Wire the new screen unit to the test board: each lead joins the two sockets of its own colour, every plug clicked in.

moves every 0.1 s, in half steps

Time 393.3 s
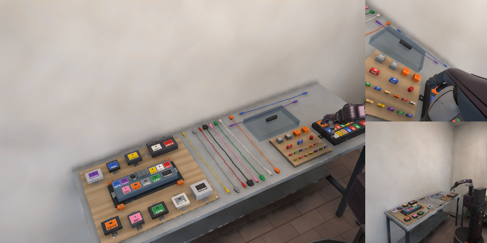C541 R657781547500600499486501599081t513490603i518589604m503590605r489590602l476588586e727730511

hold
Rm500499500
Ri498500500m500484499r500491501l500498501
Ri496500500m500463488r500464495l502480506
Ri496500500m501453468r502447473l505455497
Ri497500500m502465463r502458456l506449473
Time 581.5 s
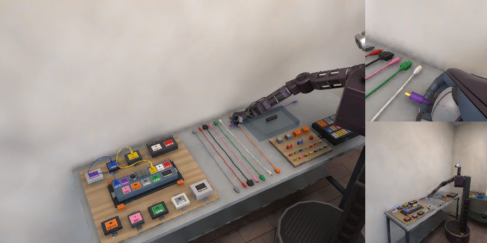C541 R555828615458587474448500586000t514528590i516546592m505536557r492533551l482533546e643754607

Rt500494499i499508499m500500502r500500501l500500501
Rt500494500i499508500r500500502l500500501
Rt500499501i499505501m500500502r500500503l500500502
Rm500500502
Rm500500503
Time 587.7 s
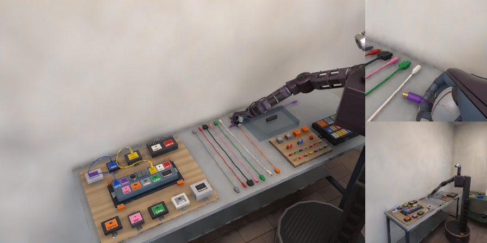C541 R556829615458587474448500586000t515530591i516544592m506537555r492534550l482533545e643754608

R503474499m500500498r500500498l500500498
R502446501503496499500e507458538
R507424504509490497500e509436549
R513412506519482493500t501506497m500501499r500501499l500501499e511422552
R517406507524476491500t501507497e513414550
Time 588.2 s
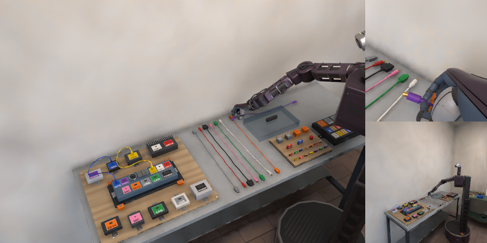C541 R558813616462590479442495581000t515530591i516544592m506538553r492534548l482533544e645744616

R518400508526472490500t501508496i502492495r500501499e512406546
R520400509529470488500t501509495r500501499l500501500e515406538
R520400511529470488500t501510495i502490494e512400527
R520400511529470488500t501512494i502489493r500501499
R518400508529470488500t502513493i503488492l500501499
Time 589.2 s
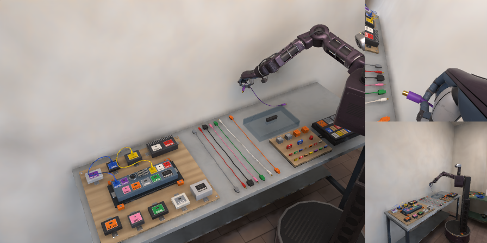C541 R568764622483598512409480536000t514531591i516544592m506538552r492536547l481535542e655700627

R518400508529470488500t501508496i501493496e533434496
R521402507529470488500t501506497i501494496e534434492
R520402509529472488500
R521402507529472488500
R519400506529470488500e536454493
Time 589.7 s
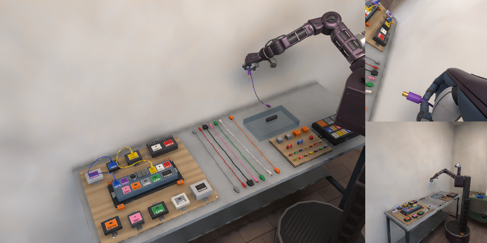C541 R573740625487594532402484508000t514530591i516544592m506538552r492536547l481535542e663683624

R520400509529470488500
R520400509528472490500
R523396501526474492500
R522388490521478492500
R521386475513488494500e523454474
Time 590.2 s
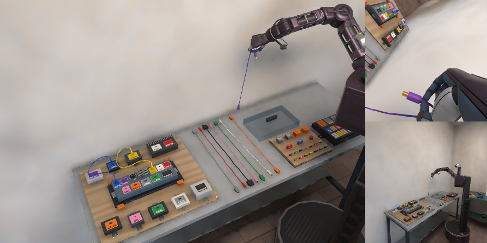C541 R578713626485587547402492484000t514530591i516544592m506538552r492536547l481535542e672674622

R519390466e518454470
R516406463503498499500e512462470
R512428470e507474477
R506458483
R502482492
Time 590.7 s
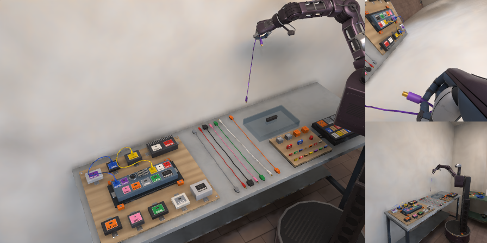C541 R581695620485586548402493483000t514530591i516544592m506538552r492536547l481535542e675666616

hold
hold
hold
hold
hold
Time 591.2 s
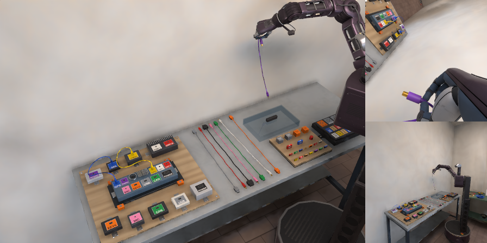C541 R581695620486586548402493483000t514530591i516544592m506538552r492536547l481535542e675665616

hold
R500500500500492500500
R500500500500480500500
R502500501500470500500
R502500501500464500500
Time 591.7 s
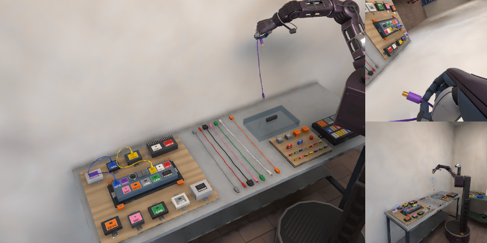C541 R581695620479586546405493469000t514530591i516544592m506538552r492536547l481535542e676668619

R502500501500462500500
R502500501500460500500
R503502499500460500500
R502502501500460500500e500530521
R500502500500460500500
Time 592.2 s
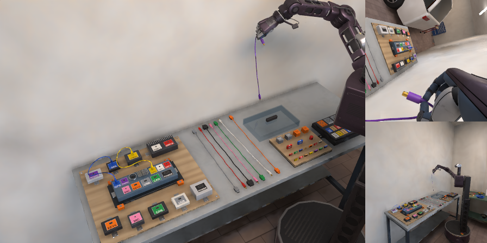C541 R581695620465586536421493439000t514530591i516544592m506538552r492536547l481535542e677676626

R500500500500462500500
R501500498500468500500
R500500500500476500500
R501502498500486500500
hold
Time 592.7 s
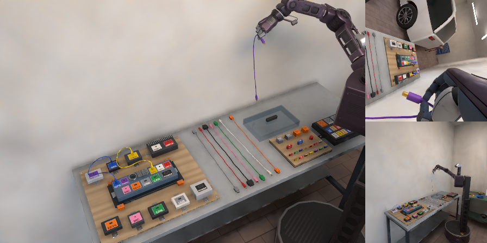C541 R581695620458586527436493424000t514530591i516544592m506538552r492536547l481535542e674682628

hold
hold
hold
hold
hold
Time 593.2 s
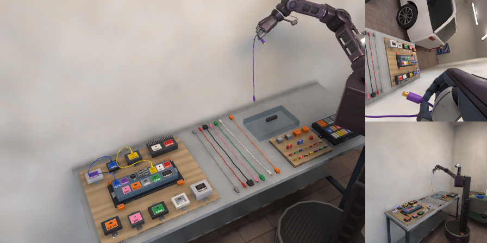C541 R581695620458587527436493424000t514530591i516544592m506538552r492536547l481535542e674682628

hold
hold
B502503501
B504507502
B507511504
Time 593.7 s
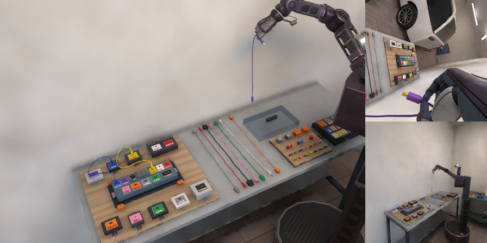C541 R579695619458586527436493424000t514530591i516544592m506538552r492536547l481535542e672682628

B510516505
B513521507
B516526509
R497500497 B519530510
B521534511
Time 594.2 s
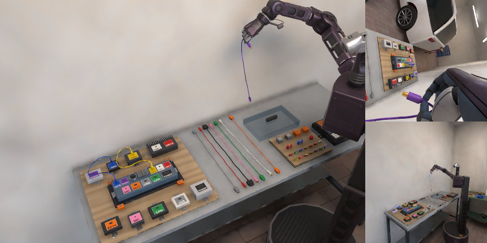C541 R561695611457586526438493422000t514530591i516544592m506538552r492536547l481535542e656682623

B524538513
B526542514
B528545515
B529548516
B531551517
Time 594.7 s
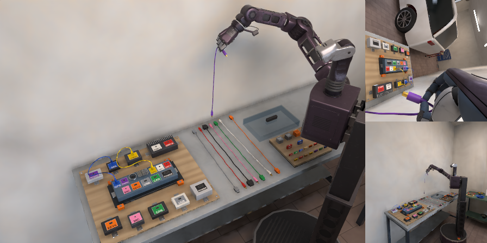C541 R533695596456587524442493419000t514530591i516544592m506538552r492536547l481535542e625682612

B533555519
B535557519
B536559520
B537561520
B537562521
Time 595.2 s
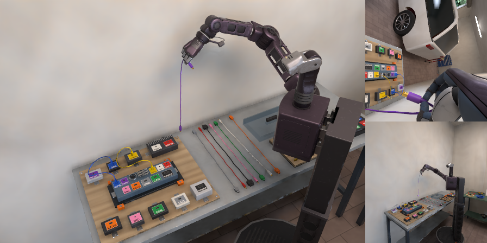C541 R489695570454587520449493414000t514530591i516544592m506538552r492536547l481535542e584682595

B538563521
B538563521
B539564521
B538563522
B538563522
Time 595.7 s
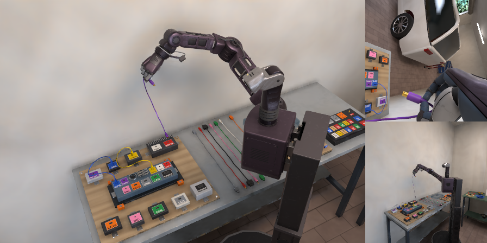C541 R448695540453587516456493410000t514530591i516544592m506538552r492536547l481535542e540682573

B537562521
B538562520
B536559520
B535557519
B533555518
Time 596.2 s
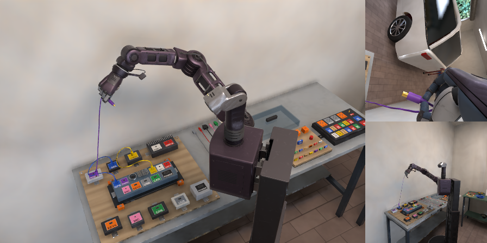C541 R411695509452587513463493407000t514530591i516544592m506538552r492536547l481535542e500682549

B532552517
B530550517
B529547516
B527543515
B524539513
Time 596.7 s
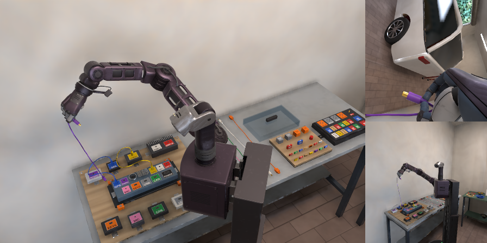C541 R384695483451587510469493405000t514530591i516544592m506538552r492536547l481535542e470682527

B522536512
B520532511
B517528510
B514523508
B511518506
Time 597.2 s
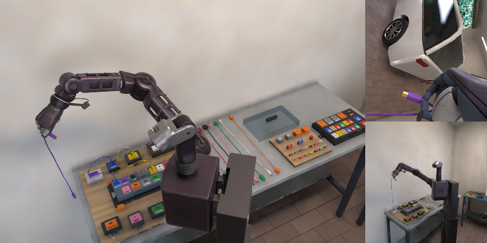C541 R369695466451587508472493404000t514530591i516544592m506538552r492536547l481535542e452682513

B509513504
B506508503
B503504501
hold
hold
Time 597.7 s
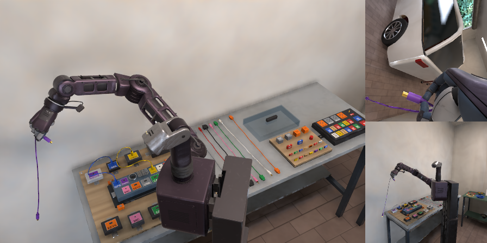C541 R366695463450587508473493404000t514530591i516544592m506538552r492536547l481535542e447682509

hold
hold
hold
Re496508501
Re486522504
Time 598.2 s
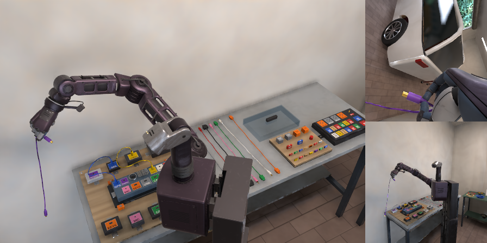C541 R366695463450586508473493404000t514530591i516544592m506538552r492536547l481535542e447682509

Re480536504
Re476540503
Re475542500
R501500496e472540495
Re473540493
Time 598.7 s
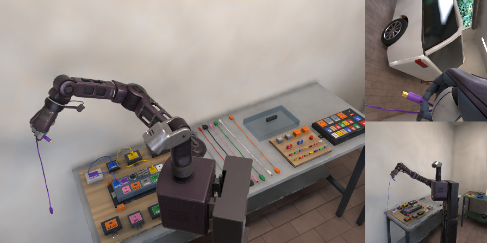C541 R366695463450587508473493404000t514530591i516544592m506538552r492536547l481535542e441692510

hold
R501500498
hold
hold
R513494506500510500500
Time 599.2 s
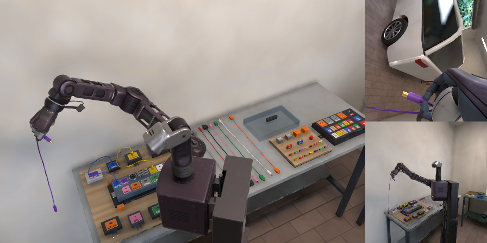C541 R366695464451587508472493404000t514530591i516544592m506538552r492536547l481535542e439695509

R526486517500520500500e534478524
R541476530500530500500e555460532
R550472535500534500500t501507497i501493496e567450532
R552472536500538500500t502509496i502492495e567454528
R548474534500538500500t502510495i502491494e560462522
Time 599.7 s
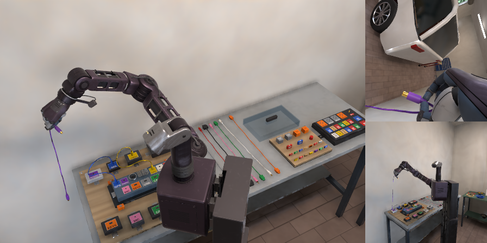C541 R377689472454586521447493415000t514530591i516544592m506538552r492536547l481535542e452686516

R539478529500532500500t502511495i502490494e550466514
R531482522500524500500t502512494i502489493e542470507
R519490512500514500500t502513493i502488492
R508496502t501509495i501491494
Rt501506497i500494497
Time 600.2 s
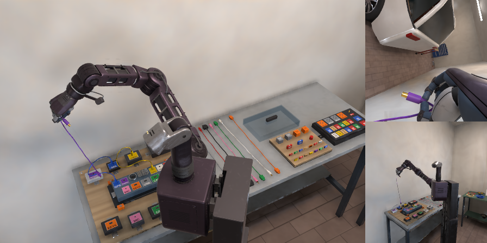C541 R382686476458586527436492424000t514531591i517544592m506538552r492536547l481535542e460681518

hold
hold
hold
hold
hold
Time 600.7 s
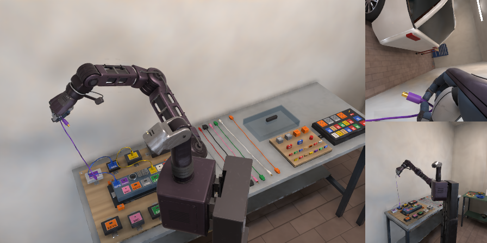C541 R382686476458586527436493424000t514530591i516544592m506538552r492536547l481535542e460681518

hold
hold
hold
hold
hold
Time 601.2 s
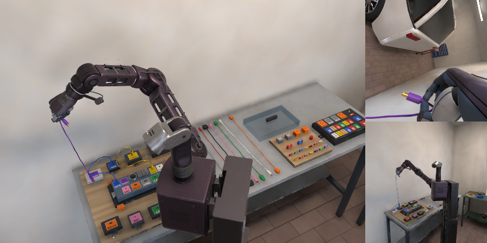C541 R382686476458586527436493424000t514530591i516544592m506538552r492536547l481535542e460681518

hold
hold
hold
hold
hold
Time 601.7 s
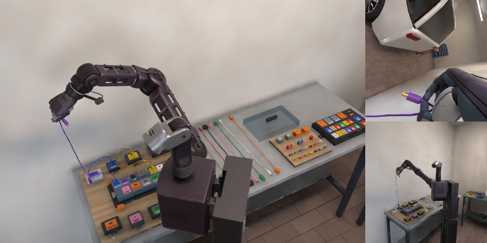C541 R382686476458586527436493424000t514530591i516544592m506538552r492536547l481535542e460681518

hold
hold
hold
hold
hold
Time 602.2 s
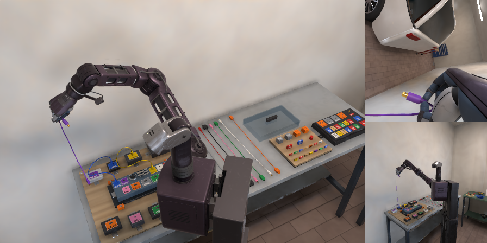C541 R382686476458586527436493424000t514530591i516544592m506538552r492536547l481535542e460681518

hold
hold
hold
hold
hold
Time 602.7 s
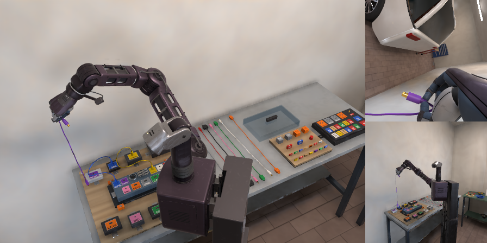C541 R382686476458586527436493424000t514530591i516544592m506538552r492536547l481535542e460681518

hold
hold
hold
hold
R507508490
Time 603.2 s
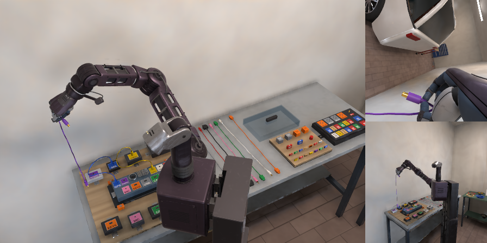C541 R382686476458586527436493424000t514530591i516544592m506538552r492536547l481535542e460681518

R512520481
R509538486
R501554498
R499562504
R501566498501500498500
